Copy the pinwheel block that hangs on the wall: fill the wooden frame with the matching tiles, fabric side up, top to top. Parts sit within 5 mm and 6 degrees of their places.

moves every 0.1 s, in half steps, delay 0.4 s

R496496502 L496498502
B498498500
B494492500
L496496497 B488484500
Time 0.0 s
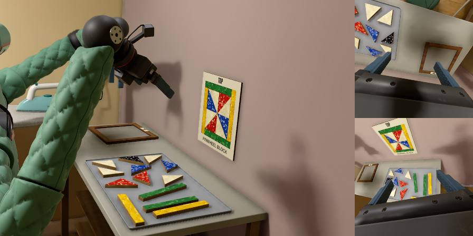C514 R490544500553560560569511428110e423615409 L444567633500600500457500590110e380534739

B481477500
B476470500
R495496498 B471463500
B466457500
B463454500
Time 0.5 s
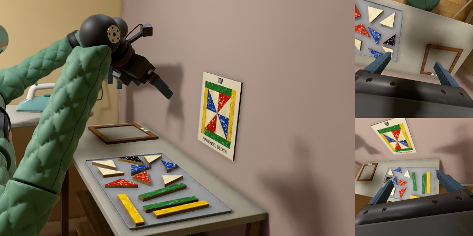C514 R488544492553560560569512428110e421616401 L443567626500600500457500590110e379533731

B460449500
B459448500
B457447499
B459449499
B460449499
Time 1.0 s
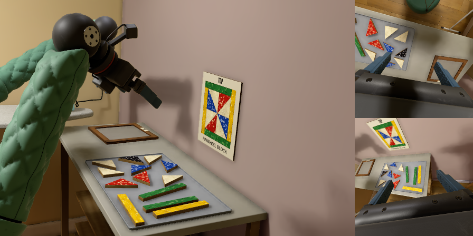C514 R481544463553560560569512428110e415616372 L436567596500600500457500590110e372533702

B462452500
B466457500
B470462500
B476470500
B481476500
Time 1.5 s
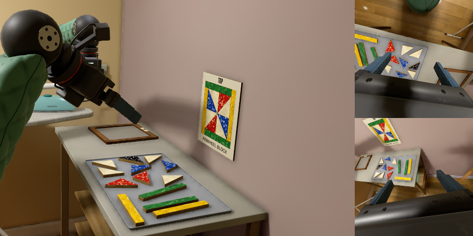C514 R474544428553560560569512428110e407615338 L428567562500600500457500590110e364534669

B487484500
B493492500
hold
hold
hold
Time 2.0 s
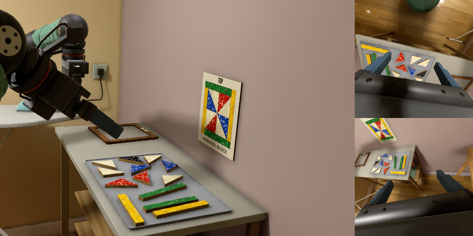C514 R469544409553560560569512428110e402615319 L424567543500600500457500590110e359534650

hold
L496496497
L497498499
L505504496497494499500
L515514489492486497500
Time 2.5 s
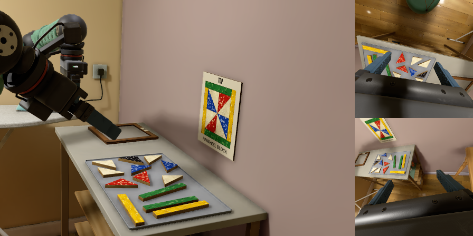C514 R469544409553560560569512428110e402615318 L424567542500600500457500590110e359534648

L527522478486478498500
L538530468481472498500
L547538460477464498500e531524490
L557544453472456498500e531528492
L564546447469450499500e536536492
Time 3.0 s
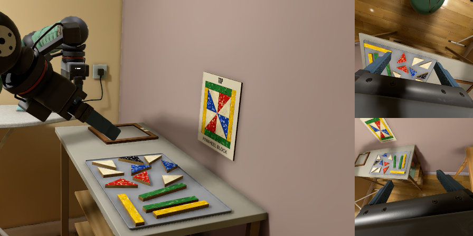C514 R469544409553560560569512428110e402615318 L428570539501600495448505585110e361536648

L570552442465446501500e541544489
L571552444462444505500e541546489
L574552442460442508500e541550489
L574550442458442509500e540550487
L570548447459446511500e537552489
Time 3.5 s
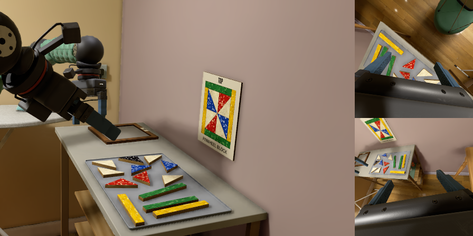C514 R469544409553560560569512428110e402615318 L444583526508595471419523553110e369543646

L565544451458448514500e536552487
L559540456460452515500e532550489
L553536462463458515500e532546487
R496496502 L543528470467466514500e527540487
L535526476470472512500
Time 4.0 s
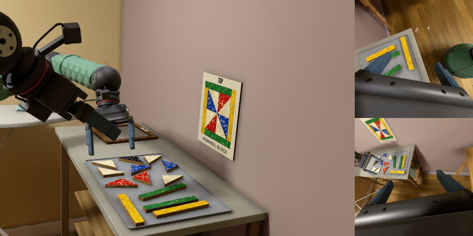C514 R469544409553560560569512428110e402615318 L464597511520581445403522496110e378555644

L526516481478478510500
L518512487484484508500
L508504494490492503500
hold
hold
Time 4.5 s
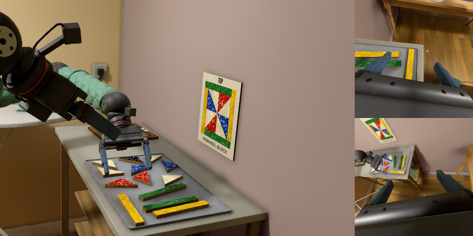C514 R469544409553560560569512428110e402615318 L476606503529567431407503463110e383564641

hold
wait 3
L496494500
hold
L496494500
hold
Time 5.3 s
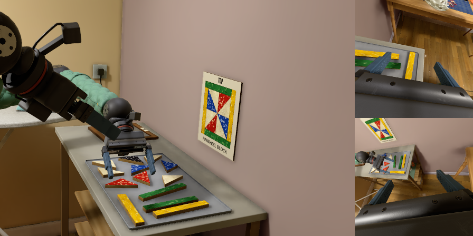C514 R469544409553560560569512428110e402615318 L477606502531564430408500460110e384565641

hold
L496506502500500500460
L496516502500500500460
L496532502500500500460
L496546502500500500460
L497556504500500500466
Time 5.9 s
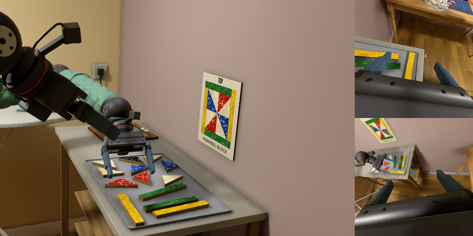C514 R469544409553560560569512428110e402615318 L477606501531564430408500460110e384565641

L497562504
L496558502
L496548500e512522492
L496538500e510516493
L496526502e507520497
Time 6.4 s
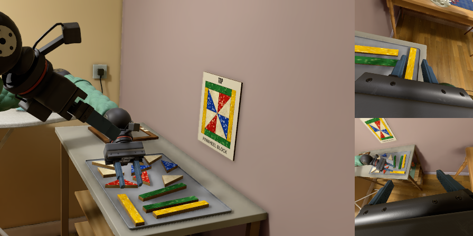C514 R469544409553560560569512428110e402615318 L477618502531564430408500460036e385572642

L496516502e507520497
Le508514494
L498498501
L498498501
hold
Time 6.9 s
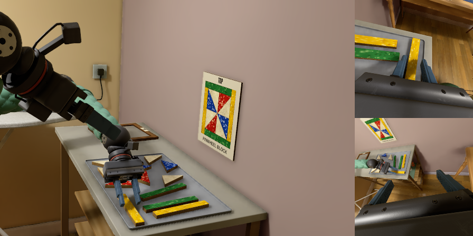C514 R469544409553560560569512428110e402615318 L476630502531564430408500460036e386576642

hold
L496496502500498500482
hold
hold
hold
hold
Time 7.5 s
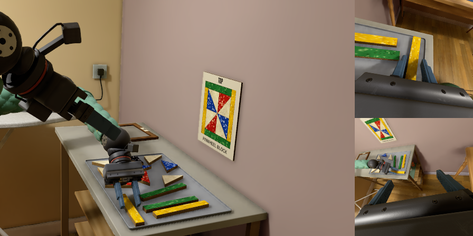C514 R469544409553560560569512428110e402615318 L476630502531564430408500460036e386576642

hold
L498490501500500500490
L497478504
L496464520500496500500
L493456550500486500500
L490458580499478498500
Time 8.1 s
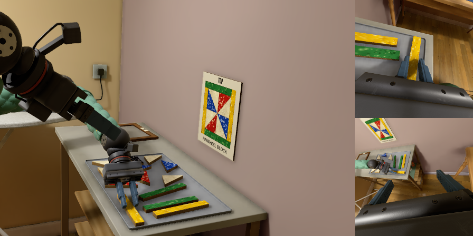C514 R469544409553560560569512428110e402615318 L476630502531564430409500459024e386575642

L487466604499472498500
L489476612500470500500e430458544
L488482614503468501500
L489486612503468501500
L489490616500468500500
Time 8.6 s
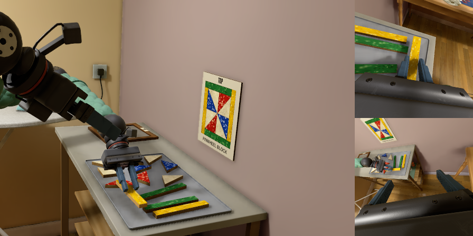C514 R469544409553560560569512428110e402615318 L475621518542564435416500446024e373566651

L488492614500468500500e430492538
L487492617500468500500e431492533
L487492612500468500500e435500531
L488496614500468500500e437508530
L487496617502468499500e438512528
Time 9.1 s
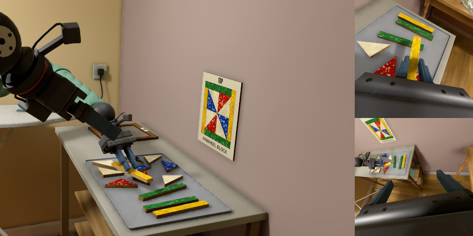C514 R469544409553560560569512428110e402616318 L473618549559564451436500423024e351558663

L487496617502468499500e441514524
L487498617500468500500e442518523
L487498617500466500500e449514518
L488498619500466500500e451516517
L488498619500468500500e452520516
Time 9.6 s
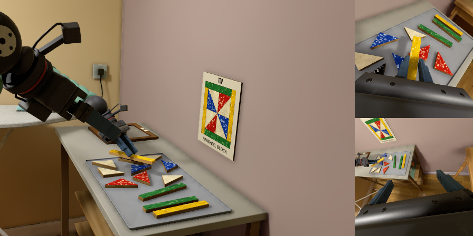C514 R469544409553560560569512428110e402616318 L470617581571564470461500408024e331560672

L486500615500468500500e459514511
L486500620500466500500e460514510
L487500617500466500500e467516509
L487502617503468501500e470512508
L485504618503468501500e474512506
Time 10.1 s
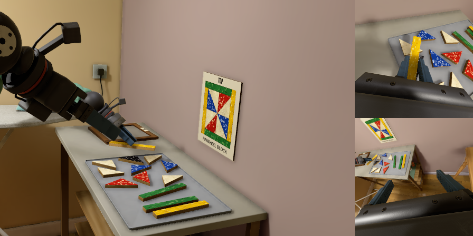C514 R469544409553560560569512428110e402616318 L467617613576564493491500400024e315564677

L486504620500466500500e478516506
L486506615500466500500e485514505
L485508613500468500500e488512503
L486510609500470500500e495514503
L487512597502472499500e501512502
